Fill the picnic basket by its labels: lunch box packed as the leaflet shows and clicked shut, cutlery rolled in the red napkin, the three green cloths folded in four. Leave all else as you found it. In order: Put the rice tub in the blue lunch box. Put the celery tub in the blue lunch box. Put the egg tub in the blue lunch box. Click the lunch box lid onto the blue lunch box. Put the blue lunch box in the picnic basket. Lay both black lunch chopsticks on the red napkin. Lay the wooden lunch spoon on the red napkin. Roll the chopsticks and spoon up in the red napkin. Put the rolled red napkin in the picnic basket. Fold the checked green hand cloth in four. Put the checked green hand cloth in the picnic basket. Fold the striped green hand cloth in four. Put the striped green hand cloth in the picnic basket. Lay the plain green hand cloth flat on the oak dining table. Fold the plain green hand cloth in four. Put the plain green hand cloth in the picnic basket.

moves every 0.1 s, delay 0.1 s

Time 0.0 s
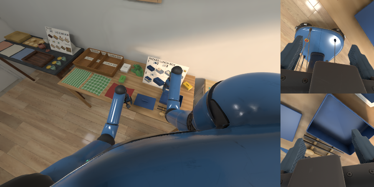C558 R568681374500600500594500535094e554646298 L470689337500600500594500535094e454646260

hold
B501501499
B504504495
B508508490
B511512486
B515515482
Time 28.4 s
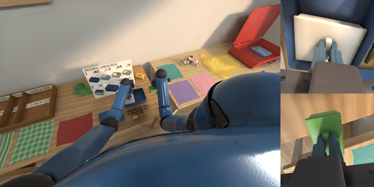C559 R534675373495598521471479594012e546649288 L475697358500600500528500404012e459634280

L500501500
hold
hold
L500502500500500500528
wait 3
L500502500
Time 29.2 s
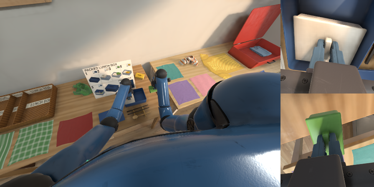C558 R534675373495598521471479593012e546649289 L475697359500600500528500404024e459634281

hold
hold
hold
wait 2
L500487500
L499473500
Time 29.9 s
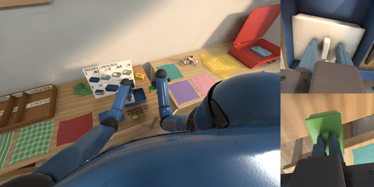C558 R534675373495598521471479593012e545649288 L475697358500600500528500404040e459634280

L498468499
L495472496
L490478492502500501500
L485484488505499501500
R497499500 L480489485506499501500
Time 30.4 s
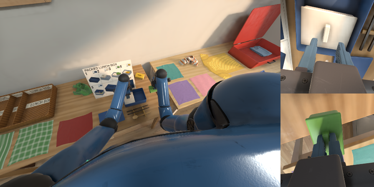C558 R534675373495598521471479594012e545649288 L473683357499600502528502404040e458636278

R493500500 L476492483507499501500
R486500500498500499500 L473492482508498501500
R480501500496500499500 L472492480508498501500
R474501501495500499500 L471491480508499502500
R469502501495500500500 L471491480509499502500
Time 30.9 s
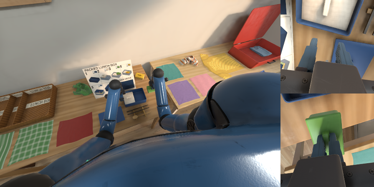C558 R527676373497599516471483594012e543648292 L458677346497598518531518407040e451647259

R466502502495501500500 L470491479509498501500
R465502501494501499500 L470491478508498501500
R466501501494500499500 L471491479508498502500
R468501501494500499500 L472491480509498502500
R472502500495500499500 L474491482508499501500
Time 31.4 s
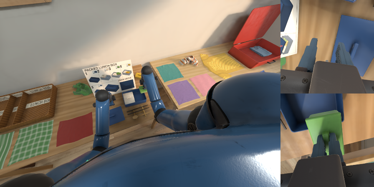C558 R508677374499600505472494596012e535644301 L442672334494594534533534412040e447651240

R476502500496500500500 L475492482507499501500
R482502500 L476493483507499501500
R488502499 L480493485506499501500
R492503498500500500500 L488495491503499501500
R495503498
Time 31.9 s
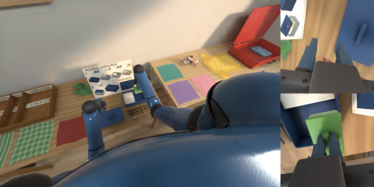C558 R498679374499600500472500596012e531642304 L430668326492589545534545418040e447652229

R498502499
hold
L500500500
R500499500
hold
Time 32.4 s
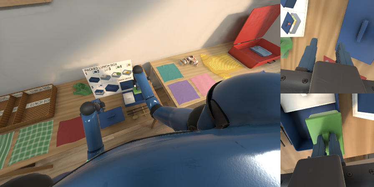C559 R497680374499600500472500596012e530642303 L429668325491589546534546418040e447653229

hold
R499507499
R499515499
R500513499
R500508499
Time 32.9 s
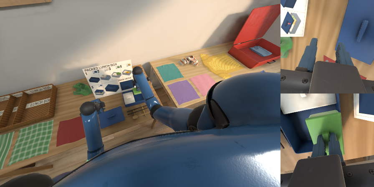C558 R497684373499600500472500596012e530642303 L429668325491589546534546418040e447653229

R500506500
R500507500
R500509500
R500510499
R500509499
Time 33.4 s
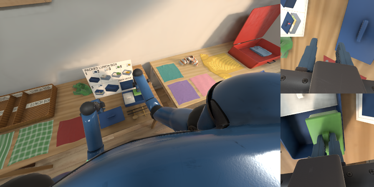C558 R497689374499600500472500596012e531643302 L429668325491589546534546418040e447653229

R500510500
R500510500
R500509500
R500508500
R500508500
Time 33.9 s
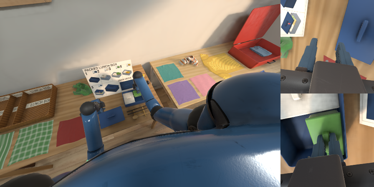C558 R496695373499600500472500596012e531643301 L429668325491589546534546418040e447653229

R500507500
R500505500
hold
hold
hold
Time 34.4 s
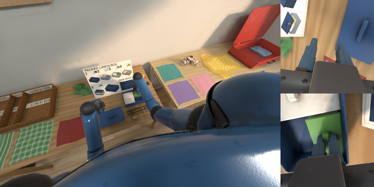C558 R496697374499600500472500596012e531643302 L429668326491589546534546418040e447653229

R500501500500500500511
hold
hold
R500501499
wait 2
R500488499
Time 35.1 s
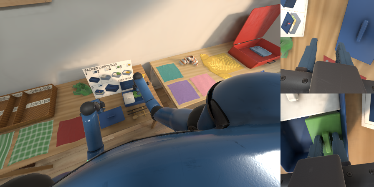C558 R496697374500600500472500596022e531643301 L429668325491589546534546418040e447653229

R500475500
R502471502
R506474505500501500504
R512480510500505500500
R517485515500510500508
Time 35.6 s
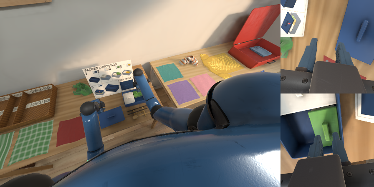C558 R498685375499600501474499597023e531642304 L429668326491589546534546418040e447653229

R521489518499512500500
R523491521499511500504
R521492522500511500500
R518492522501511500500
R511492522500510499500
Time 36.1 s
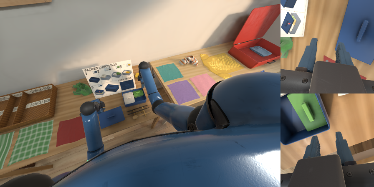C558 R509680385499600500493500600034e533639311 L429668325491589546534546418040e447653229

R504492523500508499500
R499491526500507500500
R496491528500508500503
R495491529501509500500
R495491529501509500500
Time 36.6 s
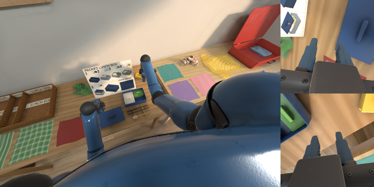C558 R511676399500600500510501600034e532629323 L429668325491589546534546418040e447653229

R495491529500509500500
R494491529500509500500
R494491527501508500500
R495492523501506500500
R498495513
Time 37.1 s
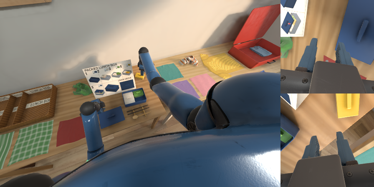C558 R507671416500600500528500596037e528608340 L429668325491589546534546418040e447653229

R500498504500501501500
R500500500
hold
hold
B505500500
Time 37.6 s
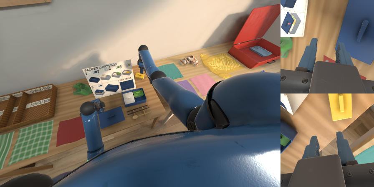C558 R507670418499600500529501596037e528606341 L429668325491589546534546418040e447653229

B512500500
B519500500
R499503503500500499500 B524500500
R499502502 B526500500
B523500500
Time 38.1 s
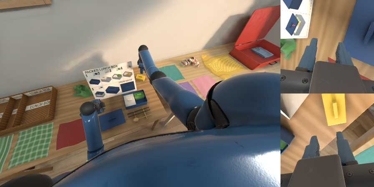C558 R507670419499600500529500596037e528607342 L429667326491588546534546418040e447653230

B518500500
B510500500
hold
hold
hold
